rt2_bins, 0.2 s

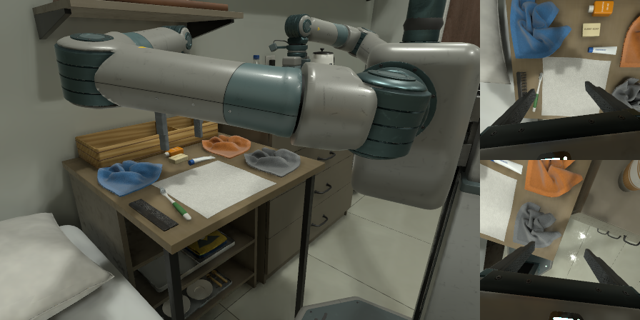R 428 -300 947, 0 0 -100, 0 -100 0, 128. L 588 110 904, 0 0 -100, 0 -100 0, 128. Base. Camera 13 708 1160, 50 -78 -37, -84 -54 -1

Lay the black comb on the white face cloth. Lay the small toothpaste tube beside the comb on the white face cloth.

0 128 128 128 128 128 128 0 128 128 128 128 128 128 0 146 156 112
